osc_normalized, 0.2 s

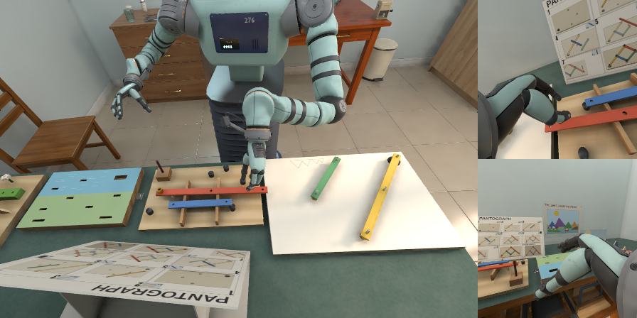R 358 -328 957, 61 55 -57, 79 -50 37, 81, tips 13 -10 103, 18 89 104, 3 90 105. L 558 74 901, 21 -31 -93, -88 -48 -4, 14, tips 13 -21 104, 13 -59 105, 5 -36 62. Base. Camera 887 139 1380, -64 -15 -75, -16 99 -7

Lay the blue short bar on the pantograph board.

[0.000, 0.000, 0.000, 0.000, 0.000, 0.000, -1.00, 0.000, 0.000, 0.000, 0.000, 0.000, 0.000, 0.000, 0.000, 0.000, 0.103, -0.259, 0.006, 0.037, 0.042, -0.167, 0.65, 0.000, 0.000, 0.000, 0.000, 0.000, 0.000, 0.000, 0.000, 0.000, 0.000, 0.000, 0.000]
